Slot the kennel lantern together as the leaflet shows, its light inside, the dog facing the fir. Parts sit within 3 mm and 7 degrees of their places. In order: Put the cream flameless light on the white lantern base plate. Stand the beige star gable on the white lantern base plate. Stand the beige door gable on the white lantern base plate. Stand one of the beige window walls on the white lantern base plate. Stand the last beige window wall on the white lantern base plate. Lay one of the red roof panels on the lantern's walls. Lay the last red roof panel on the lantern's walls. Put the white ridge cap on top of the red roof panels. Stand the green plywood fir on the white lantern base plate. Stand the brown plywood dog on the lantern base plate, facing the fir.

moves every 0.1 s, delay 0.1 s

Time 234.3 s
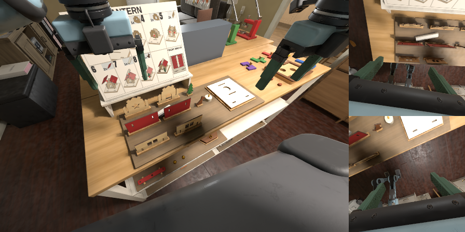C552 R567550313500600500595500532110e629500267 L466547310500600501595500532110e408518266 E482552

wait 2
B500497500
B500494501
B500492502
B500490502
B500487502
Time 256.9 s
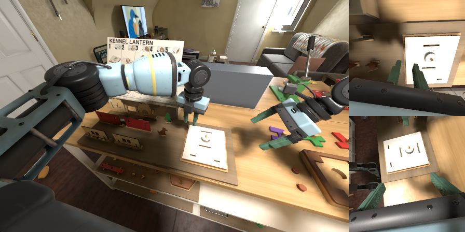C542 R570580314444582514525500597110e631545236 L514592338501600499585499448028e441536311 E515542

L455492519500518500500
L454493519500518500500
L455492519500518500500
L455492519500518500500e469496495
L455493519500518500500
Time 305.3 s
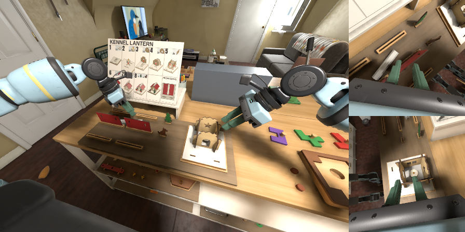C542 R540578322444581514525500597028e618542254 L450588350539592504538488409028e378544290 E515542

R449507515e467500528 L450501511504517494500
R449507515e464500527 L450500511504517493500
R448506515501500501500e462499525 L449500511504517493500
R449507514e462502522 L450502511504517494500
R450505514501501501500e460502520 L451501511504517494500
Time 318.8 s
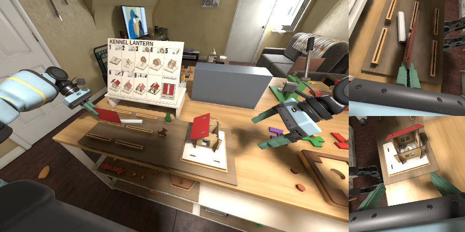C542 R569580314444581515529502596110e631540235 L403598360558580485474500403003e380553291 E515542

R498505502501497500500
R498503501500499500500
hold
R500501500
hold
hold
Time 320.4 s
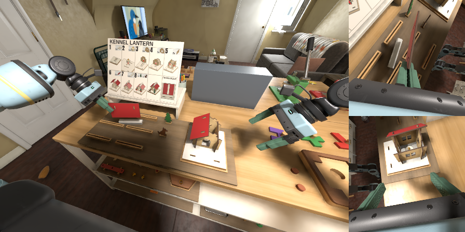C542 R568581314444581515526501596110e631541236 L435585349555584497513488402003e370548282 E515542

L549493483494483502500
L550492482494483501500e507495508
L550492482494483500500e510495511
L550493483494483498500e513495514
L550494483493483497500e513496514
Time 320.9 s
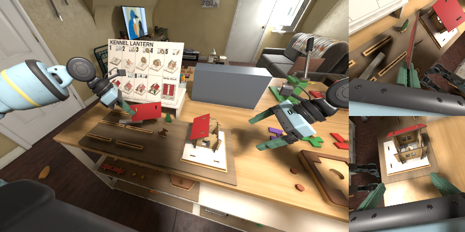C542 R568582314444581515526501596110e631541236 L460582340553585505541480411003e373547285 E515542

L550492482493483495500e517495516
L550491483493484493500
L549492483494484492500
L548492484494485491500
L547492484494485491500
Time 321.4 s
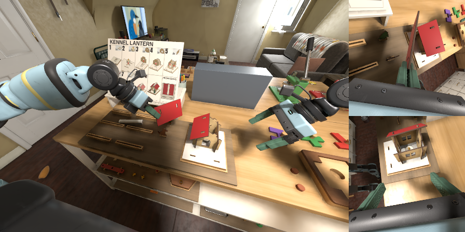C542 R568582314444581515526501596110e631541236 L487577331559580512562464431003e382544294 E515542

L546492485494485490500e521497515
L544492486495486488500e523498514
Re500497500 L542492486495487488500e522501513
L542492487495487487500e524503513
L542491487496487487500
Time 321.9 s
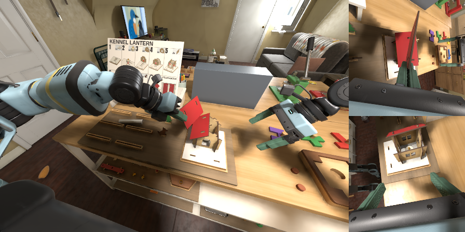C542 R568581314444581515526501596110e631540236 L512573323570568521568444453003e395544302 E515542

L541492487496487487500
L541493487495487487500
L541496488495486487500
L539504489496486488500
L535515489496488488500e538532504
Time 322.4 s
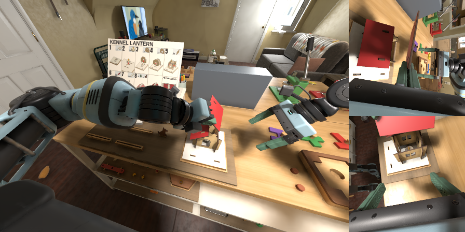C542 R568582314444581515526501596110e631540236 L534570316578553534562425475003e414551310 E515542

L524528492497491491500e525536499
L511536496499495495500e511536495
L503531499e502527494
L499520500500499499500e497514496
L499511500e499508497
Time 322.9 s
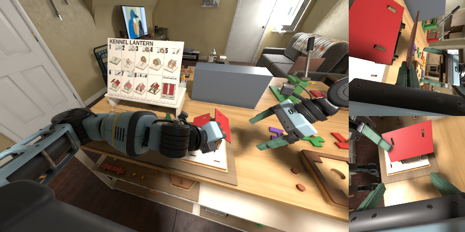C542 R568581314444581515526501596110e631540236 L543584313579545541555418485003e425568309 E515542

L499507499e499504499
Le499501500
hold
hold
hold
L500500501
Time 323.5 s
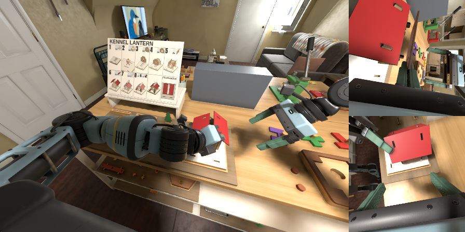C542 R568581314444581515526501596110e631540236 L543586313579545541555418485003e424570308 E515542

L500501501
L500502501
L500503501
L499504502
L498505502
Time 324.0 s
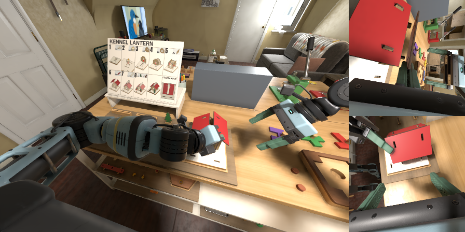C542 R568581314444581515526501596110e631540236 L543587313579545541555418485003e424570308 E515542

L498504501
L498504500
L497504500
L496505501
L501500501
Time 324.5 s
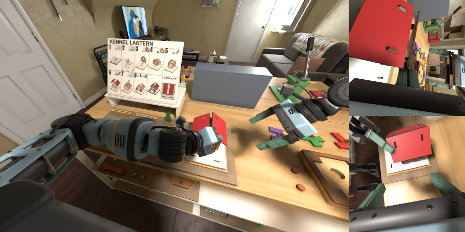C542 R568581314444581515526501596110e631540236 L542589314580544541554417484003e423572308 E515542

hold
hold
hold
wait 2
L501498500
L502497499
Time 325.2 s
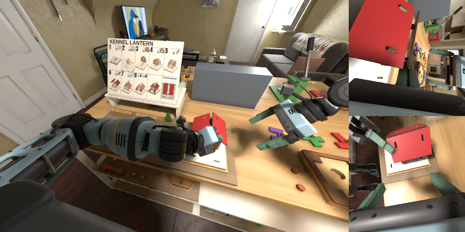C542 R568581314444581515526501596110e631540236 L542589314579545541555418485003e423572308 E515542

L502497499
L501498500
L501499500
L500499500
hold
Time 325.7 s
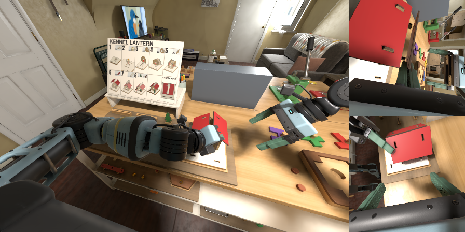C542 R568581314444581515526501596110e631540236 L543587313579545541555418485003e424571308 E515542

hold
L500501500
L499502499
L498503499
L497504500500500501500
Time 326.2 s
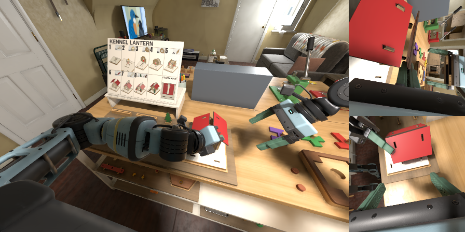C542 R568581314444581515526501596110e631540236 L542588313579545541555418485003e424572308 E515542

L497504500
L497504501
L497505501
L497505501500500500500
L498503500
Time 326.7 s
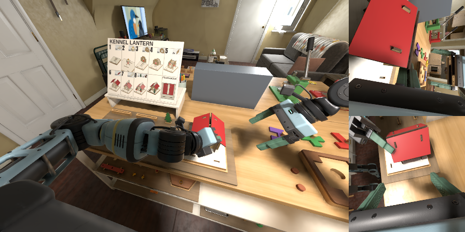C542 R568581314444581515526501596110e631540236 L541590314579546542556418485003e422572307 E515542

hold
hold
hold
L499502501500500500514
L499502501500500500511
hold
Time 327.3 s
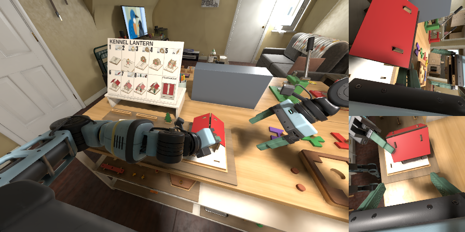C542 R568581314444581515526501596110e631540236 L540591314579545542555418484011e421573307 E515542

hold
L498497498
L493495496
L487492493
L481488490e485490500
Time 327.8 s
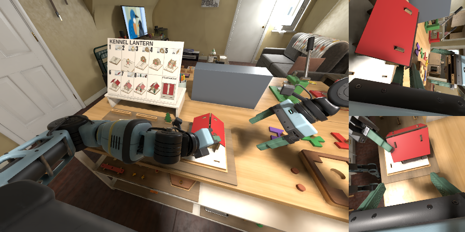C542 R568581314444581515526501596110e631540236 L538589313579545542555418484014e420573307 E515542

L476485491500501502500e479481501
L474482494501504506500
L474486501501507509524
L475496508502509512500
L476503512502510514500
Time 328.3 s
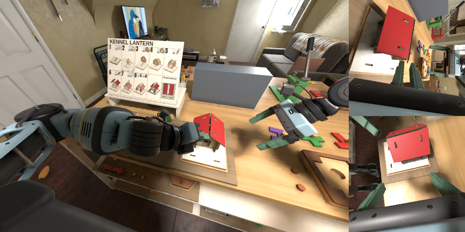C542 R568581314444581515526501596110e631540236 L525582310577552537562424479014e409562307 E515542

L478506513502510515500
L478507513502510515500
L478507514502510515500e487476496
L478507514502510514500e490478496
L478507514502511514500
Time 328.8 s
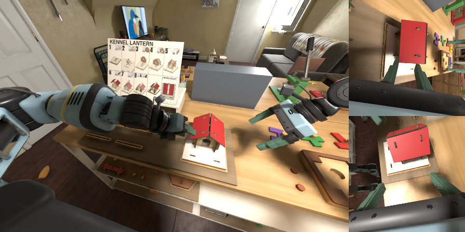C542 R568582314444581515526501596110e631540236 L513586318566571526574444463038e399549304 E515542

L476508514502511515500
L477506514502511514500
L476507514502511514500
L476507514503511514500
L475506515503512513500
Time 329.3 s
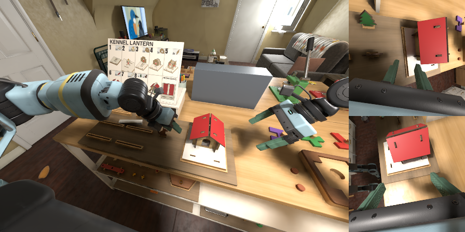C542 R568582314444581515526501596110e631540236 L500590325550585517577466445038e396542303 E515542

L474506516502513513500
L474506516502513512500e499494499
L474507516502513512500e499494499
L473506516502514511500e499497499
L473506517501515511500e498499499
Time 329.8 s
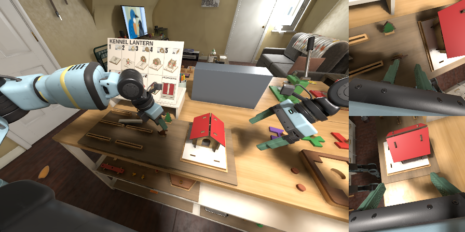C542 R568581314444581515526501596110e631540236 L485593334532594511566486426038e395539302 E515542

L472507518501514510500e498500499
L472506518501515509500e498500499
L471506519501516509500e499498499
L472506518500516508500e500500500
L472506519500516507500
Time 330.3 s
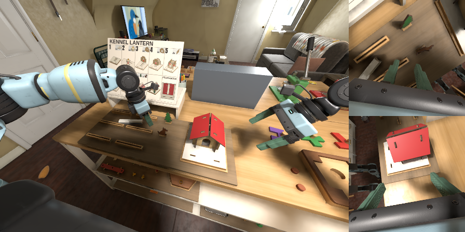C542 R568581314444581515526501596110e631540236 L470596344518598506544497410038e394539301 E515542

L471507519500516507500
L470505519500516507500
L471506519500516507500
L473506518500516506500
L475507516499514506500
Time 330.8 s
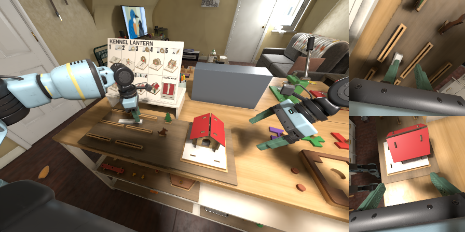C542 R568581314444581515526501596110e631540236 L454599354506600501514500401038e393540301 E515542

L480508513499511505500e504498502
L489511508500507503500e502501501
L495510504e501504501
L498507501500501501500e500504500
L499502501
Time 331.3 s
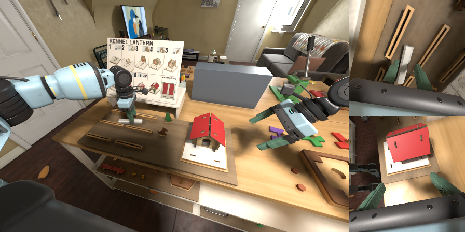C542 R568581314444581515526501596110e631540236 L446604359500600500500500400038e395542302 E515542

L500502500
hold
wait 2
L500503500501500500500
L499507501
L499512501500501499500
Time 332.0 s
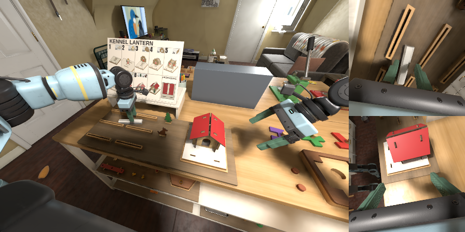C542 R568581314444581515526501596110e631540236 L446605359500600501499501400038e395542302 E515542

L500515501
L500514501
L500510500
L500507500
L500504500
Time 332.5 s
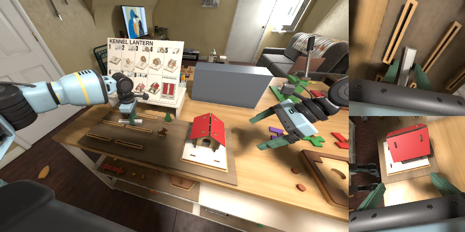C542 R568581314444581515526501596110e631540236 L446611360500600500499500400038e395545302 E515542

L500502500
hold
L500500500501500500462
hold
hold
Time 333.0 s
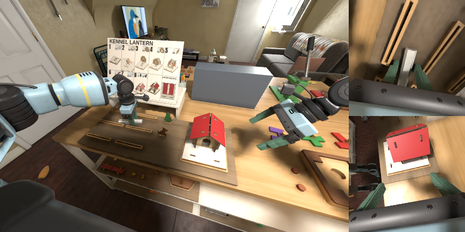C542 R568581314444581515526501596110e631540236 L446613360500600501499501400033e395546302 E515542

hold
L500498500
L500496500
L500491500
L500487500e500492500
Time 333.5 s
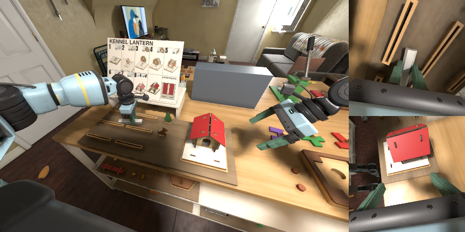C542 R568581314444581515526501596110e631540236 L446612360501600501499501400023e394545302 E515542

L500486500e500492500
L500489500e500495500
L500493500e500497500
L500496500e500497500
L500498500
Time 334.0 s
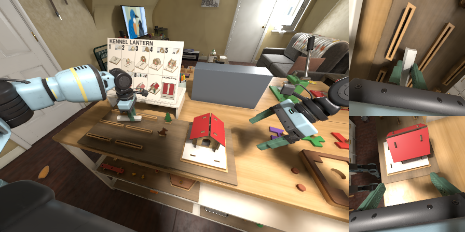C542 R568581314444581515526501596110e631540236 L446606360500600501499501400023e394542302 E515542

hold
hold
L501493500
L503486499500498500500
L512478497500495500500
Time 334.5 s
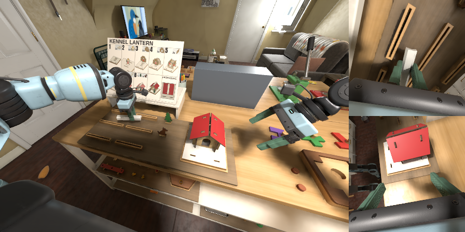C542 R568581314444581515526501596110e631540236 L446603360501600501499501400023e394541301 E515542

L523474494499491500500
L534476491500486500500
L540484488500483500500e521489509
L543488488500482500500e525490510
L543490488500482500500e527492510
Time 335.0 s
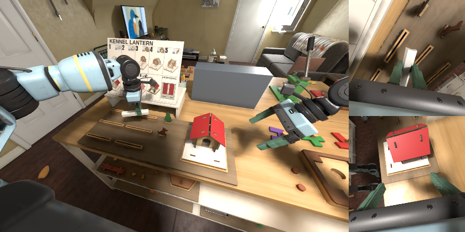C542 R568581314444581515526501596110e631540236 L460593356500600501519501402023e401537305 E515542

L542491488499482500500e529493509
L542490488499482500500
L542491488500482499500
L543491488500483499500
L543490488500482500500e534491504
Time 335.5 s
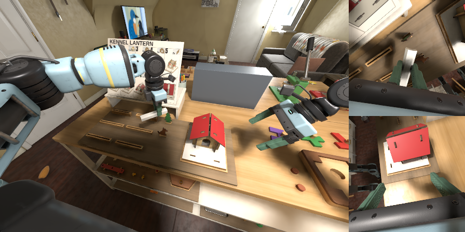C542 R568582314444581515526501596110e631540236 L483588349500600501551500414023e416533309 E515542

L542490489500482500500e536490503
L543490488500482500500e536492501
L542490488500482500500
L542491488500483500500
L542491489500483500500
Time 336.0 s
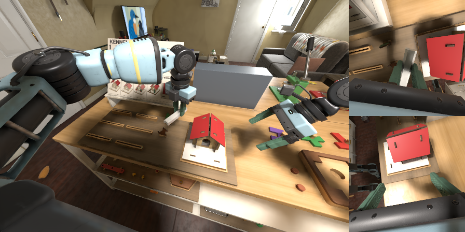C542 R568582314444581515526501596110e631540236 L507583343500600500577500437023e436529311 E515542

L543491489500482500500
L542491489500482500500e541493490
L538491489500484499500
L533493490500486499500
L522500494500491500500
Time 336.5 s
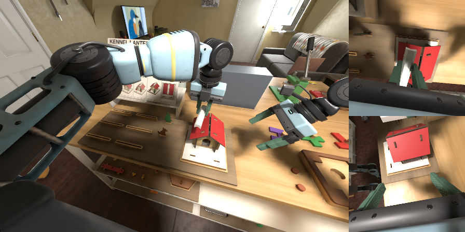C542 R568581314444581514526501596110e631540236 L530578337500600500594500465023e458526307 E515542

L512507497500495500500
L505508499
L502505500
hold
hold
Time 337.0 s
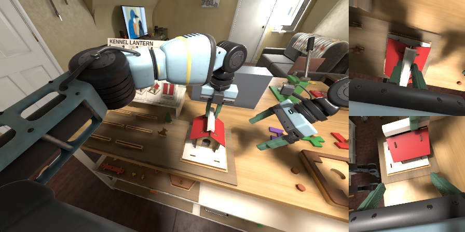C542 R568581314444581515526501596110e631540236 L537580335500600500597499475023e465528305 E515542

hold
L499501500
L499502499501500500500
L500503499
L500503499501500500500
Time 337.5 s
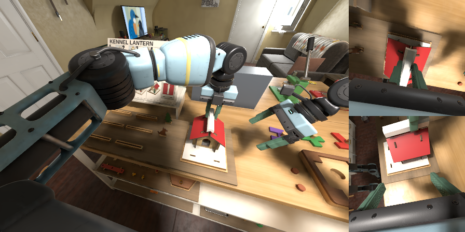C542 R568581314444581515526501596110e631540236 L537580334500600500597500474023e465528305 E515542

L500505499
L500505499
L500505500
L500504500
L500504500
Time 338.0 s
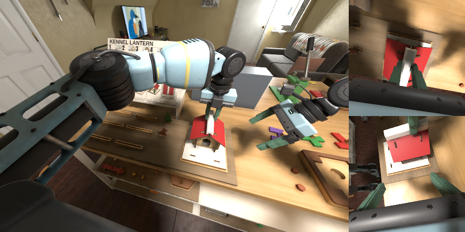C542 R568581314444581515526501596110e631540236 L537583334500600501597500474023e464529306 E515542

L500505500
L500505500
L500503500
L500503500
hold
L500500500
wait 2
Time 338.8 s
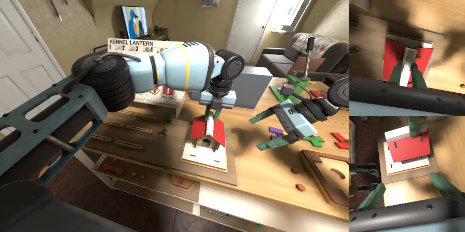C542 R568581314444581515526501596110e631540236 L537585334500600501597500474023e464530306 E515542

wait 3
L500500501501500500515
L500500501501500501513
L500500500
L500500500500500500500
L500498500
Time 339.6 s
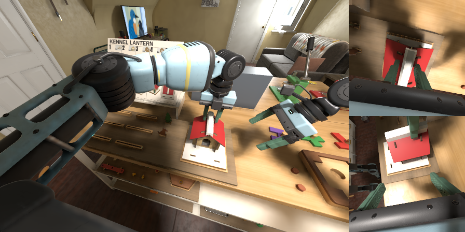C542 R568581314444581515526501596110e631540236 L537585334500600502597501474036e464530306 E515542

L500492500
L499484500500501500500
L497477501500503500500
L493477504500507500492
L488488507500513500500
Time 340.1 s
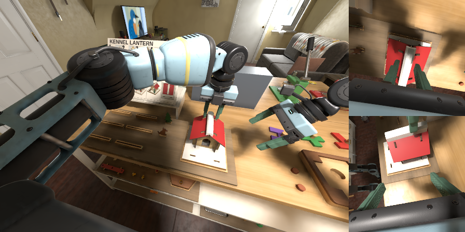C542 R568581314444581515526501596110e631540236 L536578334500600502596501472036e464527305 E515542

L484498510499517500500
L482504511499518500500
L481506511500518500500e484501506
L482506510500518500500
L482505509500518500500
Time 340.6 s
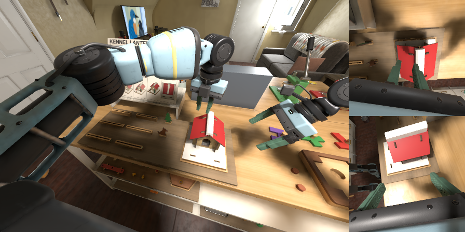C542 R568581314444581515526501596110e631540236 L528577339500600501584500445028e457527308 E515542

L482506510500518501500
L482505511500517501500
L482505510500518500500
L482505510500518500500
L482505510500518500500
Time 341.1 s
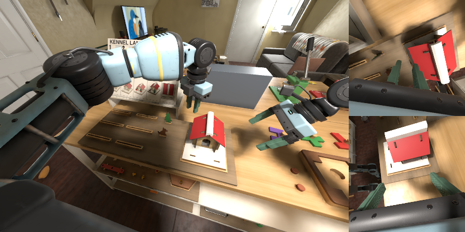C542 R568582314444581515526501596110e631540236 L518579345500600501560501420028e448530310 E515542

L482505509500518500500
L482505510500518500500e487501502
L482505510500518501500
L482505510500517500500
L482506510500517500500
